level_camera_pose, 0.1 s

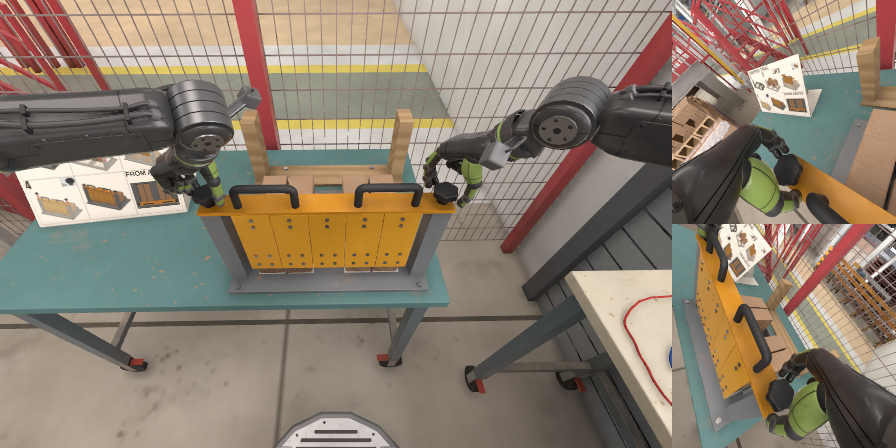R 206 382 402, 2 100 0, -59 1 80, 53, tips 15 13 124, 24 81 126, 7 81 126, -10 40 66, -21 39 59. L -243 383 394, 1 100 2, 86 0 -51, 53, tips 15 -13 124, 23 -81 125, 6 -81 125, -10 -40 66, -21 -39 60. Base. Head 0 50. Camera 683, 0 77 64, 100 0 0
R552596350502600500441501580053t500500500i500500500m500500500r500500500l500500500 L439596349501600502586500449053t500500500i500500500m500500500r500500500l500500500 B500500500 E500500

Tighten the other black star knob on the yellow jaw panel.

R552596351502600501418501558053l500500499 L439596348500600501598500479052i500499500m500499500
